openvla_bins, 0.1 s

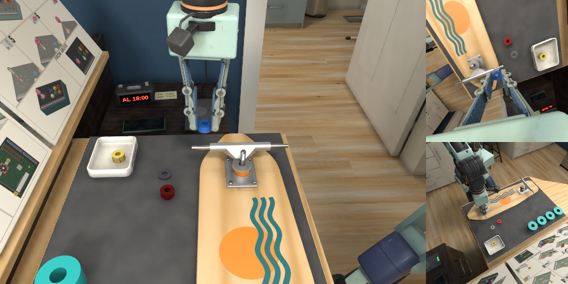R -14 -43 570, -1 77 64, -100 -6 6, 24. Base. Camera 466, 0 -77 -64

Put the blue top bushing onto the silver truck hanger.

143 134 122 128 128 128 35 128 128 128
